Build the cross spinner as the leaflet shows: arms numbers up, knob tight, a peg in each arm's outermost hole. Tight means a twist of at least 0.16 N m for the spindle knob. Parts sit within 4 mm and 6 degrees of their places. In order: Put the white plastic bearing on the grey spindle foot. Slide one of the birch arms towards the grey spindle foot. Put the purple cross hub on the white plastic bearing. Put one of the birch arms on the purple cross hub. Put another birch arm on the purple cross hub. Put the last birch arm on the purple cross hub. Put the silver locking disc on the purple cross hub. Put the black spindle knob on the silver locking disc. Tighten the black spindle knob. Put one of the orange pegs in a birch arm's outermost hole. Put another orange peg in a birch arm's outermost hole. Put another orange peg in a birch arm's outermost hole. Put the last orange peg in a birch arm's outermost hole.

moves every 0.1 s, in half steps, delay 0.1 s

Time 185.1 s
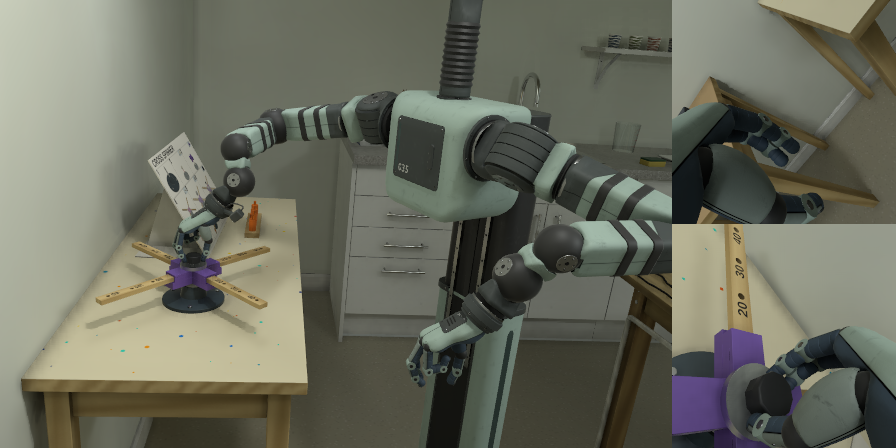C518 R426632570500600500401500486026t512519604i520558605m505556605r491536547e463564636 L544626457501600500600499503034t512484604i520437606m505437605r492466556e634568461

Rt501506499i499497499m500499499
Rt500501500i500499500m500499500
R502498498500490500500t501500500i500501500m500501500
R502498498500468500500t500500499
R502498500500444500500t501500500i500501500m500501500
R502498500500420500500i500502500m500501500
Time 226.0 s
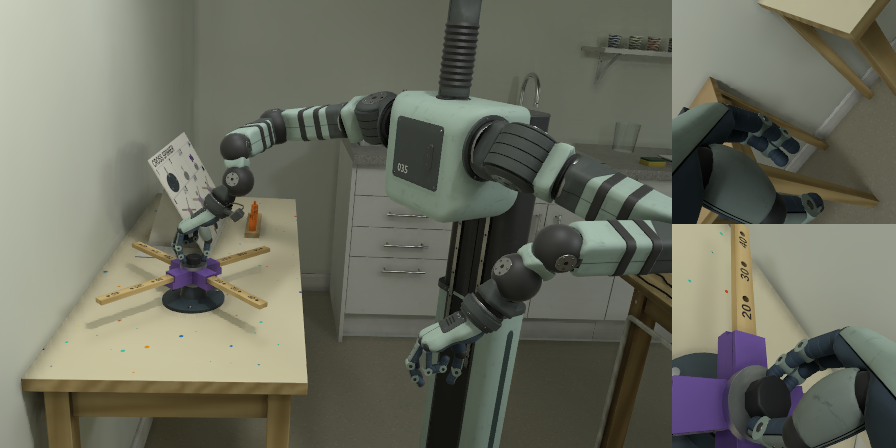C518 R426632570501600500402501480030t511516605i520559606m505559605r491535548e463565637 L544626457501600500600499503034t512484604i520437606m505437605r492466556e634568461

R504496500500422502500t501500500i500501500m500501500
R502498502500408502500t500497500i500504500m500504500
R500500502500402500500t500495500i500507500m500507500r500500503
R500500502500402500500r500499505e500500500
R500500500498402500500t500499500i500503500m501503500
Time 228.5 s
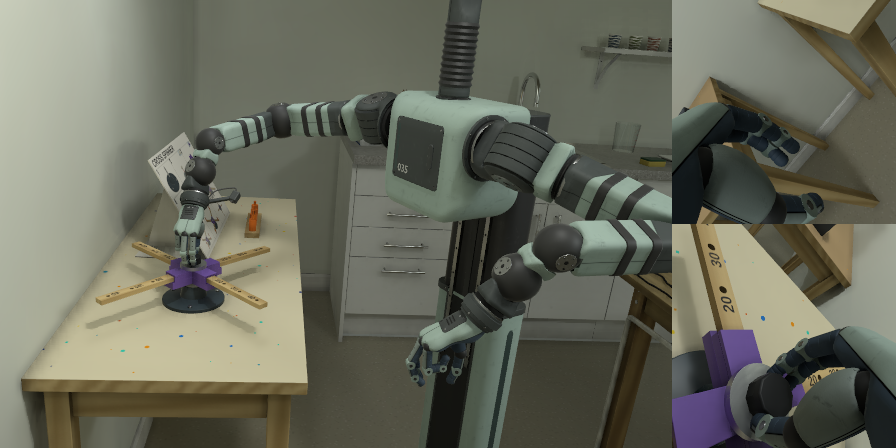C518 R426632570501600501480501402025t510521604i520558605m505558604r491534554e466561643 L544626457501600500600499503034t512484604i520437606m505437605r492466556e634568462

R502494498498602500500t505523493i498486496m500490497r500500498e514504516
R502496498500598500500t505520494i498488497m500491497r500500498
R502494500500578502500t505517496i498491498m500495499r500500498
R502494500500554502500t505512497i499493498m500497499r500500498
R500494498500528500500t504509499i499494499m500498500r500501498
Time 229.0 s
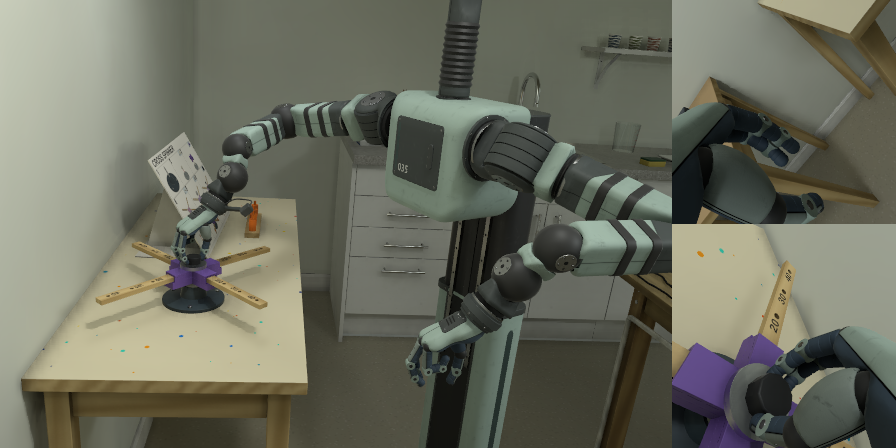C518 R426632570500600500414500449025t511520604i520558605m505558605r491534550e469562646 L544626457501600500600499503034t512484604i520437606m505437605r492466556e634568461

Rt503506499i499495499m500499500r500501498
hold
Rm500498499r500501499
R502496500500502502500t503508499r500501499
R502496500500516500500t503510498i499494499m500497499
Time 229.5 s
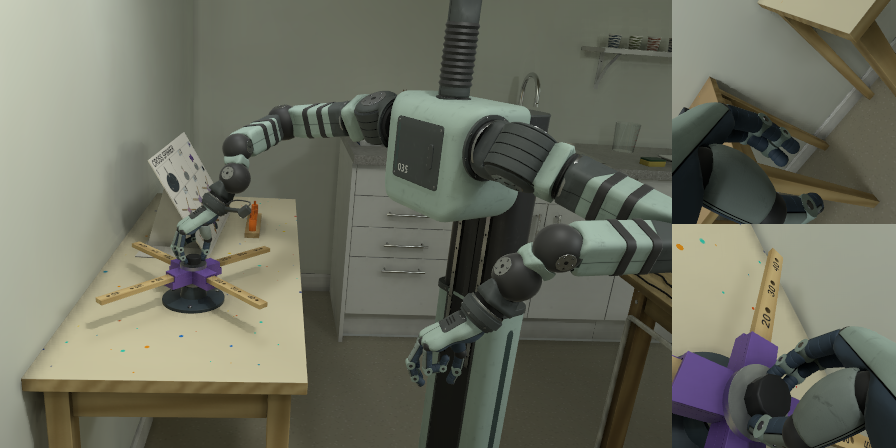C518 R426632570500600500410500456027t511518604i520558605m505558605r491535548e468563644 L544626457501600500600499503034t512484604i520437606m505437605r492466556e634568461

R502496500500532500500t503511498
R502498500500540500500e480520462
R502496500500542500500
R502496500500528500500t503510498
R500496500t503509498r500501499
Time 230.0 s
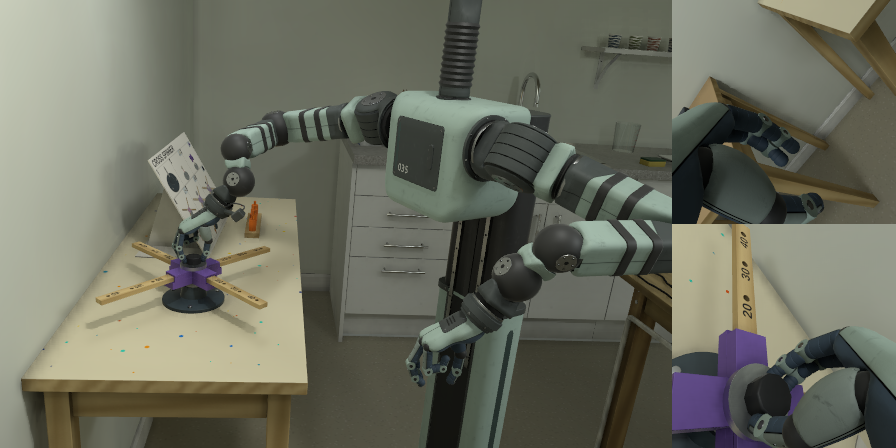C518 R426632570500600500401500485027t511519604i520558606m505558605r491536547e464566638 L544626457501600500600499503034t512484604i520437606m505437605r492466556e634568461

Rt503508499m500498499
Ri500495499
Rt502506499i500496499m500499499
R502494500t501502500i500499500m500499500
R502494500500496500500t500500499i499500500m500501500
R502494500500474500500t500499500i499501500
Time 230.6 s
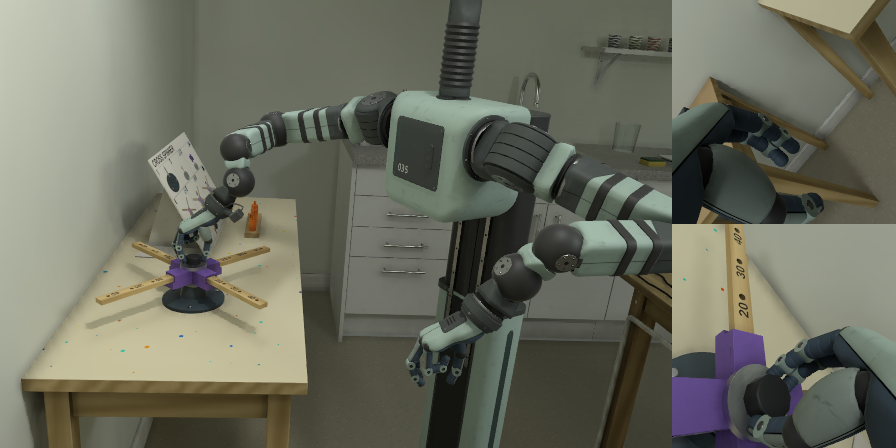C518 R426632570500600500401500486028t511518605i520558606m505558605r491537547e463566636 L544626457501600500600499503034t512484604i520437606m505437605r492466556e634568461

R502496500500450500500m500501500
R504498502500428500500i500501500m500501500
R502498502500410500500t500498500i500503500m500503500
R502498500500402502500t500495500i500507500m500507500r500499503
R500500500500402502500t501496500i500507499r500498505
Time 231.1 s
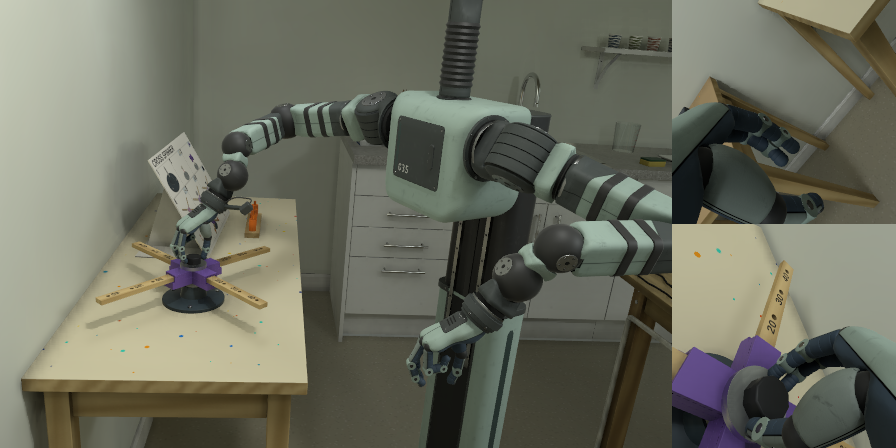C518 R426631570501600501421501439032t511516605i519561606m505561605r491537547e469562646 L544626457501600500600499503034t512484604i520437606m505437605r492466556e634568461

R500500500500404500500i500504499m500504500r500498505e490508485
R502500500500404500500t501500500m500501500r500498505
R504500500500402500500i500499500r500499504
R502498500500406500500
R502496498500426500500r500500502
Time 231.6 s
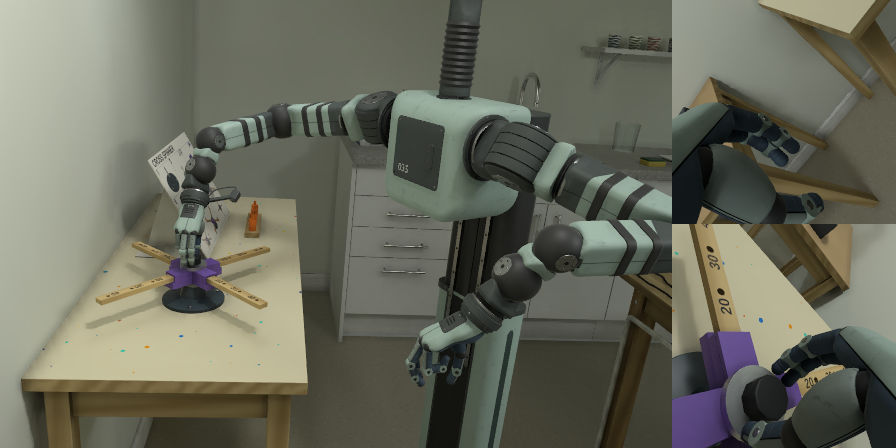C518 R425631570500600501491501400042t512512605i519567605m505566605r491534553e465562641 L544626457501600500600499503034t512484604i520437606m505437605r492466556e634568461

R504496498500448500500
R504498502500472500500
hold
hold
hold
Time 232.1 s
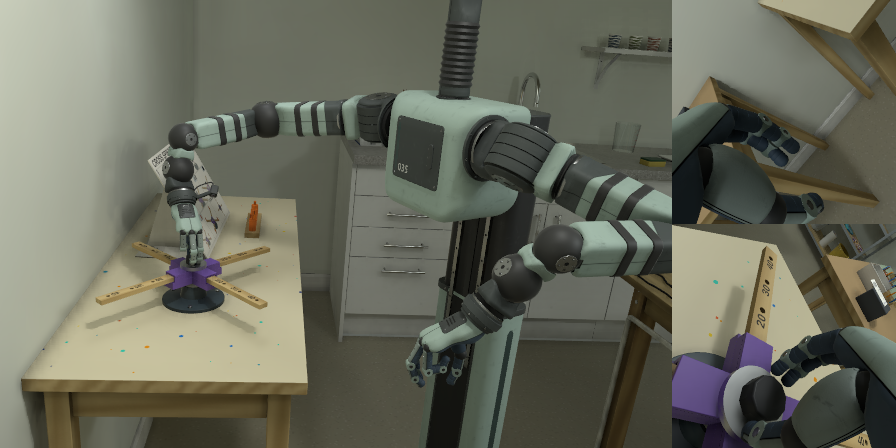C518 R426631569500600500541500409041t512512605i519566605m505566605r491534555e459559629 L544627457501600500600499503034t512484604i520437606m505437605r492466556e634568462

R502500500
hold
R502500500t500504500i501497500m500497500
R502502500t500505500i501495500m500495500
R502504500t500505500
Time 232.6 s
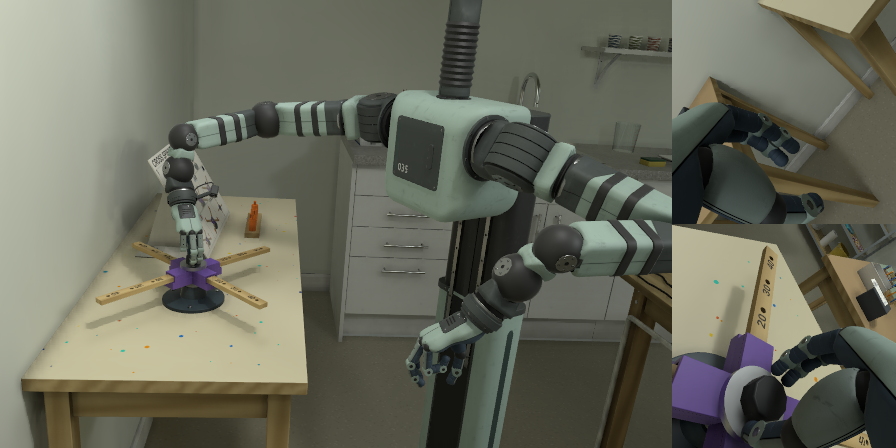C518 R426631569500600500541500409040t512513605i520565605m505566605r491534556e459560629 L544627457501600500600499503034t512484604i520437606m505437605r492466556e634568461

R502502500t500505500i500495500m500495500
R502500500500514500500t500501500i500498500m500498500
R502498500500538500500t501508498i499497499m500498499r500500499
R504498502500562500500t502517496i499494499m500495498r500500497
R504498502500584500500t502518496m500494498
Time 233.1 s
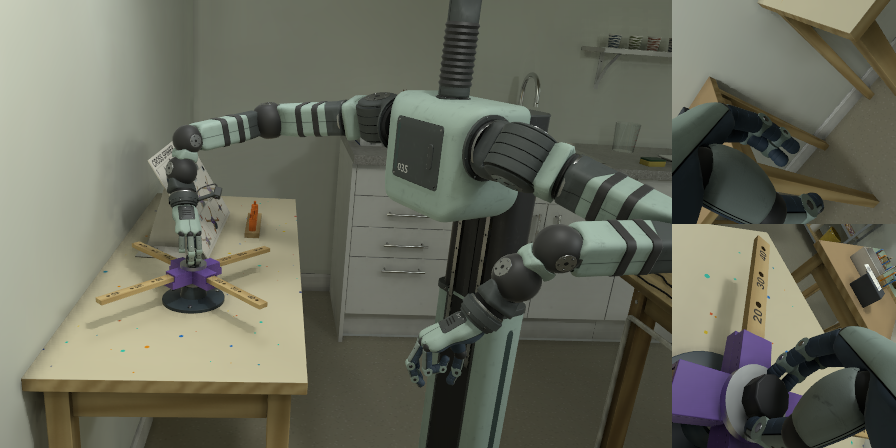C518 R425632569500600500528500404031t512516605i520559605m505560605r491534555e461561633 L544627457501600500600499503034t512484604i520437606m505437605r492466556e634568462

R504498500498598500500t503519495i499492498m500494498
R504496498498602500500t504520494i499490497m500493497r500500498
R502496498498600500500t505520494i498489497m500492497r500500498
R502496498498600500500t507524492i498486496m499488496r500500498e506510503
R500494498500590502500t509524493i498487497r500500498
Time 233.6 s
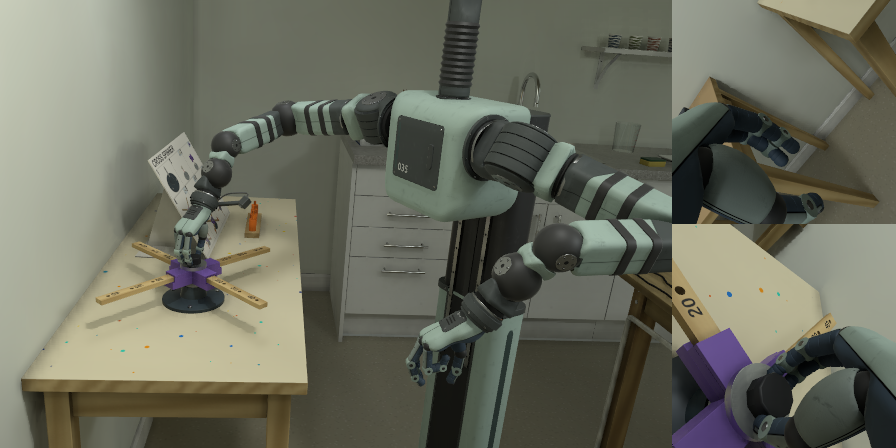C518 R426632570501600501445501417025t507521604i520558605m506558604r491534552e470561647 L544626457501600500600499503034t512484604i520437606m505437605r492466556e634568461

R500494500500568502500t512522494i498489498m499489497r500501498
R500494500500542502500t515518495i498492498m500492498r500501498
Rt516514497i498495499m500495499r500501498
R500494502500506502500t515510499i498496499m499496499r500501498
Rt513506499i498497499m499497499
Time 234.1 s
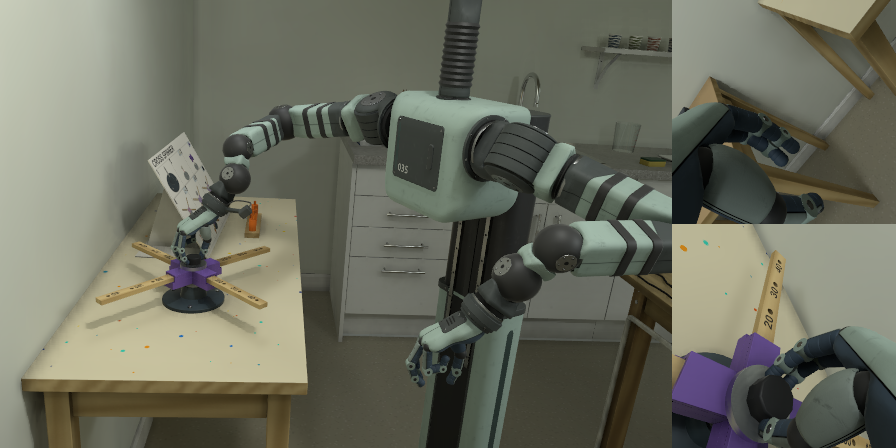C518 R426632570500600500411500455024t504521603i521557605m506558605r491535549e468563644 L544626457501600500600499503034t512484604i520437606m505437605r492466556e634568461

Rt511504500i498498499m499498499
R502496498500510500500t509503500i498498500m500499500r500500501
R502496498500526500500t508503500i499499500r500500503
R504498496500538498500t510507499i499495499m501499500
R504500496500542498500t509509499r500500501
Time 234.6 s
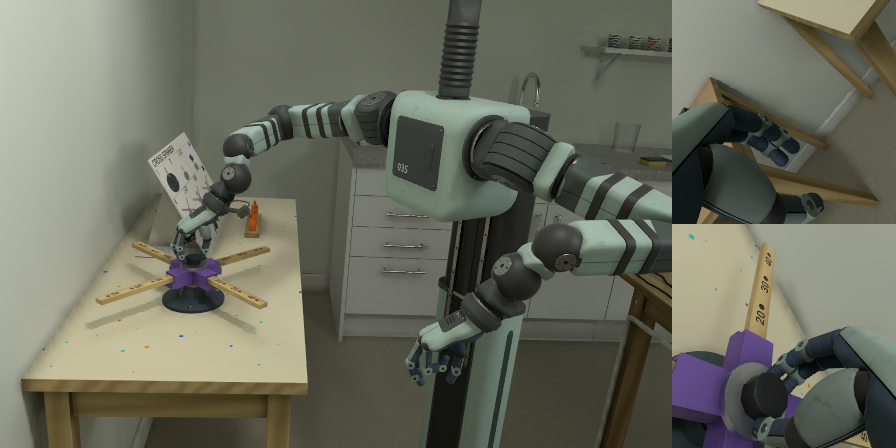C518 R425632571500600500408500461027t508519604i520559605m505557605r491535548e467563643 L544626457501600500600499503034t512484604i520437606m505437605r492466556e634568461

R502500496500534500500i499494499m500498499r500500498e480518460
R502498498502518500500t508512498i499494499m500496499
Rr500501498
hold
Rt508511498m499497499
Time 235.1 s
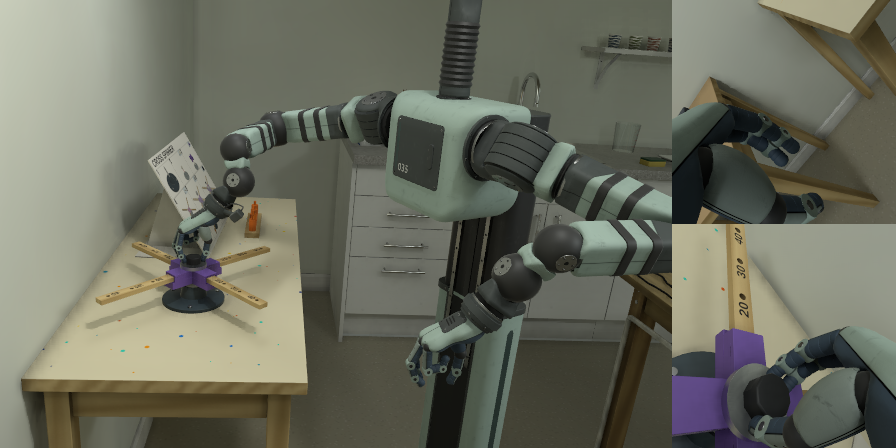C518 R426632570500600500401500486027t510519604i520558605m505557605r491536548e464566636 L544626457501600500600499503034t512484604i520437606m505437605r492466556e634568461

R502496498t504506499i499497499m500498499
R502494496t499500500i500499500m501500500r500499500
R502494496500486500500t500499500i500501500m500501500
R504496496500464500500m500501500
R504498498500442500500t502500500i500501500m500501500
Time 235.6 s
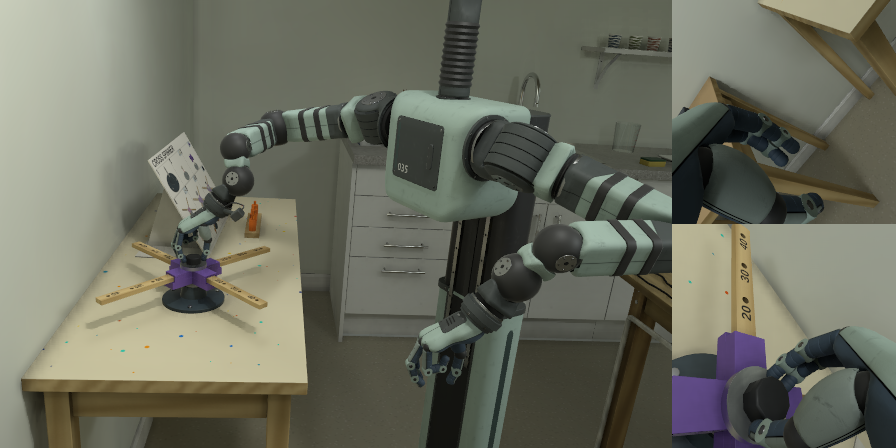C518 R426631570500600500402500478030t509516605i520559606m506559605r491536547e464565637 L544627457501600500600499503034t512484604i520437606m505437605r492466556e634568461

R502498500500426500500t501500500i500502500m500501500
R502498502500428502500t501496500i500505500m500505500r500500501
R502498502498440502500t501495500i500506500m500507500r500499504
R500500502498460500500t502496500m500505500
Rt502499500r500499505
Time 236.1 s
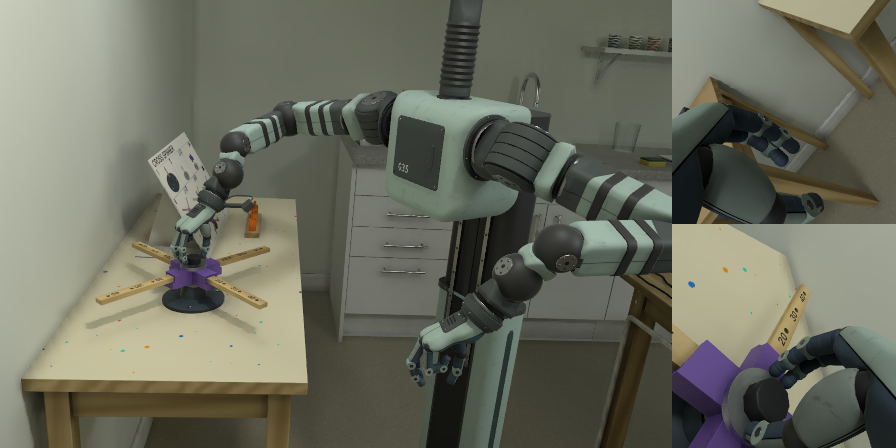C518 R426631569500600500431500428040t511512605i520565606m506565605r491535550e470561647 L544626457501600500600499503034t512484604i520437606m505437605r492466556e634568461

Rr500499504
R504498500500500500500r500500504
Rt500501500r500500502
R502500502t500505500i500496500m500496500
R502502504t500505500i500494500m500495500
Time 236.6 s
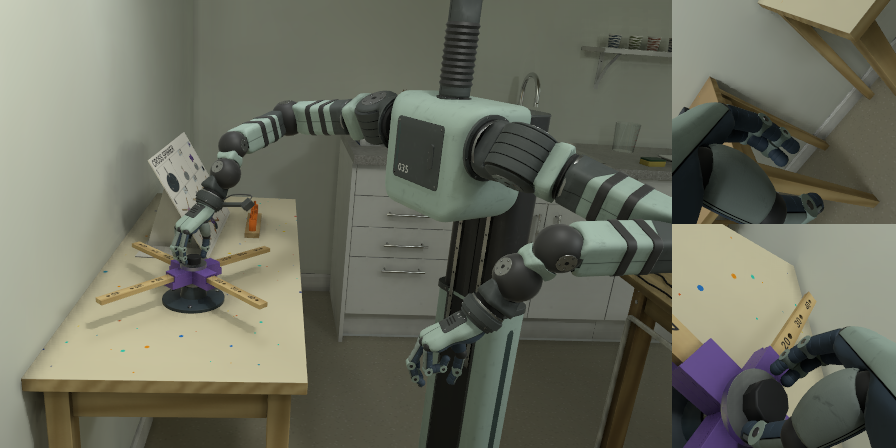C518 R426631569500600500434500425041t513513605i520566606m506566605r491534555e470561648 L544626457501600500600499503034t512484604i520437606m505437605r492466556e634568461

R503502506t500505500m500495500
R502500504500502500500t500505500i500495500m500495500
Rt500505499i500497499m500498499
R502500500t501516496i499491498m499493498r500500499
R502500500500514500500t502526491i498487496m499489495r500500497
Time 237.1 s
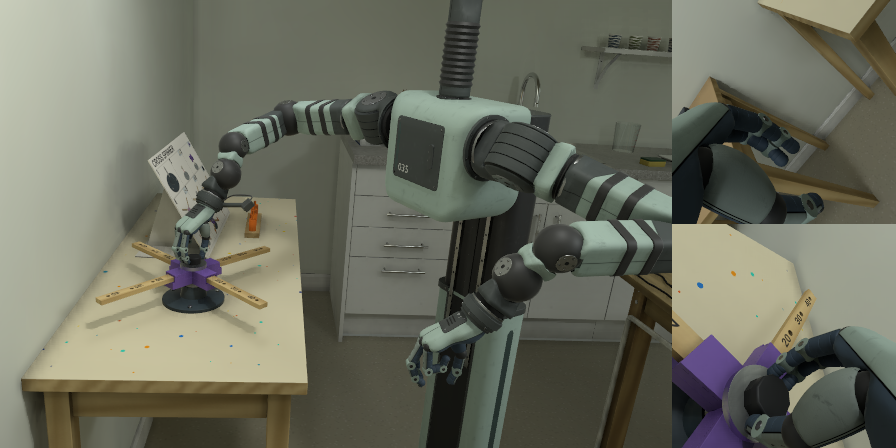C518 R426631570500600500433500426030t513518605i520560606m506560605r491534555e471560648 L544626457501600500600499503034t512484604i520437606m505437605r492466556e634568461

R502498502500538500500t503527490i498486496m499488495e497512494
R502498502500558500500t503526491i498485496m500487496
R502498502500574500500t505524492r500500498
R500496502500572500500t508522494i498487497m500487496r500500498
R500496504500560500500t512517496i497490498m499490497r500500498
